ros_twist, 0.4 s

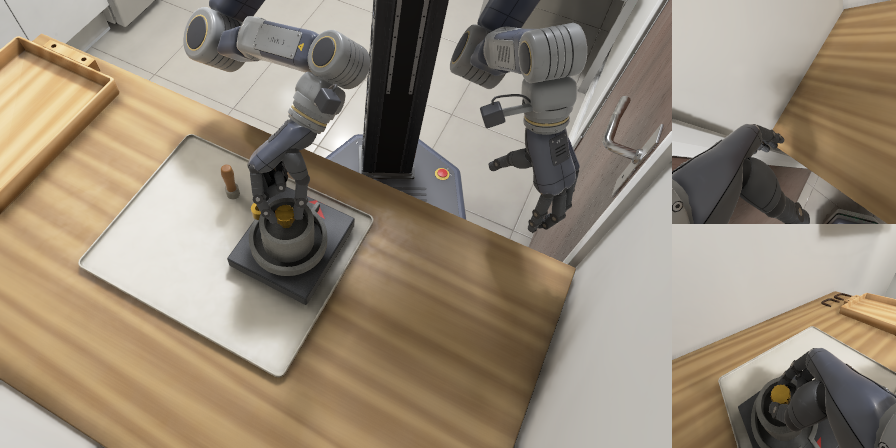R 536 -241 126, 61 14 -78, 15 -99 -6, 12, tips 16 27 125, 18 63 125, 7 45 63, -10 43 56, -22 42 51. L 490 122 113, -16 -18 -97, -82 -52 23, 96, tips 15 11 123, 21 -104 125, 4 -104 126, -13 -105 122, -28 -103 103. Base. Camera 965 -160 834, -50 0 -87, -1 100 1

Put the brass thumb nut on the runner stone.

right_twist: {linear: {x: -0.001, y: -0.001, z: 0.002}, angular: {x: 0.00, y: 0.00, z: -0.02}}
right_gripper: {position: 0.000}
right_thumb: {thumb_x: 0.003, thumb_y: -0.002, thumb_z: 0.001}
right_index: {index_x: -0.005, index_y: 0.019, index_z: 0.013}
right_middle: {middle_x: 0.000, middle_y: 0.000, middle_z: 0.000}
right_ring: {ring_x: 0.000, ring_y: 0.000, ring_z: 0.000}
right_little: {little_x: 0.000, little_y: 0.000, little_z: 0.000}
left_twist: {linear: {x: -0.001, y: -0.002, z: 0.001}, angular: {x: 0.00, y: 0.00, z: 0.00}}
left_gripper: {position: 0.096}
left_thumb: {thumb_x: 0.000, thumb_y: 0.000, thumb_z: 0.000}
left_index: {index_x: 0.000, index_y: 0.000, index_z: 0.000}
left_middle: {middle_x: 0.000, middle_y: 0.000, middle_z: 0.000}
left_ring: {ring_x: 0.000, ring_y: 0.000, ring_z: 0.000}
left_little: {little_x: 0.000, little_y: 0.000, little_z: 0.000}
cmd_vel: {linear: {x: 0.000, y: 0.000}, angular: {z: 0.000}}
